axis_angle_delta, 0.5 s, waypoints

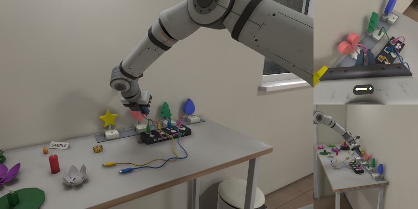R 737 250 107, 52 -47 -71, -62 -78 6, 10. Camera -40 432 339, 93 -28 -25, -29 -96 -2

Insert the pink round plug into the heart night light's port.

position: 1.2 1.4 -3.2; rotation: 0.51 -0.56 -0.65 4.6; gripper: 0.0
